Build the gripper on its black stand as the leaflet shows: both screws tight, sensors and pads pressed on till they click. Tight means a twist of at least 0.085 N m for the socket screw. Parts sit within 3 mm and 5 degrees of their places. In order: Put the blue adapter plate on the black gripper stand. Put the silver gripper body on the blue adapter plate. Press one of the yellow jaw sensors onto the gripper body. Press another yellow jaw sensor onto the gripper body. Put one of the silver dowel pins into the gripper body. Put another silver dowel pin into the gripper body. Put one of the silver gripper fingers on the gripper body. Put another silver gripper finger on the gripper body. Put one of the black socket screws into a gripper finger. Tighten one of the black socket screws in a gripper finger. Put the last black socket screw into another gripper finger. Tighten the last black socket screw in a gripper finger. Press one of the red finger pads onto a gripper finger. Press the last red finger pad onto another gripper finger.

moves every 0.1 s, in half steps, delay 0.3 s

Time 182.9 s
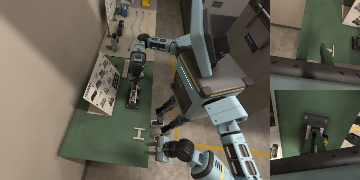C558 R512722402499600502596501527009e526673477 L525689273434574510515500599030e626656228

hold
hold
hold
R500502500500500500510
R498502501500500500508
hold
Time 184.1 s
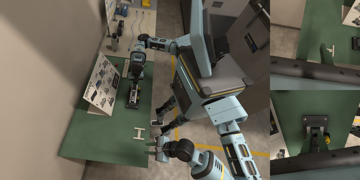C558 R512722402499600502599501513016e526674478 L525689273434574510515500599030e626656228

R501502502502402499500
R502502499500396500500e498486501
R502502499499396498500
R502502499502412499500
R500500500502434499500
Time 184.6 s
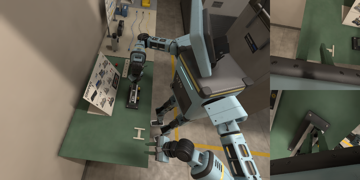C558 R511722403499600502569500573017e526673477 L525689273434574510515500599030e626656228

R502496499500462500500
R501488502500488500500
R492478511501498502500
R482478525500502504500
R467488549501504511500
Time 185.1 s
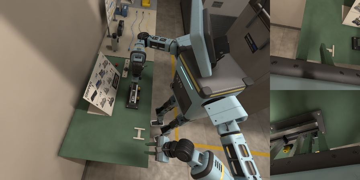C558 R512721402499600502514498599016e525671478 L525689273434574510515500599030e626656228

R453498570504506516500
R448508579504506516500
R446514582504506516500e543486552
R446518582505506518500e543486548
R445518580503504519527
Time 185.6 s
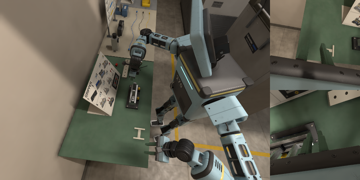C558 R503718415490599504517498598016e530667485 L525689273434574510515500599030e626656228

R446518582503504519500
R446516582505506518500
R446516582505506518500
R447518579503506519500
R448518581503506519500
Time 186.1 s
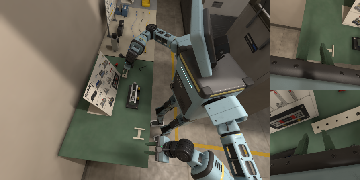C558 R488723437474596508522498597043e542665498 L525689273434574510515500599030e626656228

R446518582505506518500
R445520580505506518500
R450524578504506516500
R462526560503504514500
R473526543501502511500
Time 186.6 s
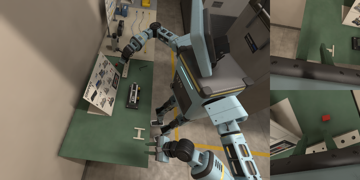C558 R473728460459590513528499596043e551664504 L525689273434574510515500599030e626656228

R485522523501502506500
R493516508
R498508501
hold
hold
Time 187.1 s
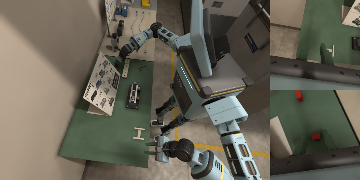C558 R465735472452586516531500595043e553666506 L525689273434574510515500599030e626656228

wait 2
R500504500
R501510497e495496498
R501518497
R501522497
R502526499
